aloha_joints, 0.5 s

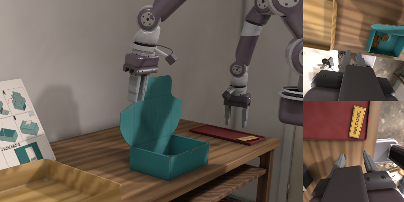R joints 11 48 15 101 -24 15 96, 441 -289 94, 2 -11 -99, -99 -10 0, 57. L joints 24 25 18 91 7 39 -33, 478 358 271, 15 -2 -99, -6 -100 1, 20. Torso joints 775. Base. Camera -266 1416 503, 54 -82 -18, -83 -55 5
[0.426, 0.440, 0.306, 1.591, 0.128, 0.677, -0.584, 0.21, 0.196, 0.834, 0.262, 1.764, -0.426, 0.264, 1.684, 0.61, 0.775, 0.000, 0.000, 0.000]

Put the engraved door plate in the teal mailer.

[0.427, 0.440, 0.306, 1.591, 0.127, 0.677, -0.583, 0.21, 0.405, 0.943, 0.309, 1.583, -0.515, 0.311, 1.948, 0.60, 0.775, 0.000, 0.000, 0.000]
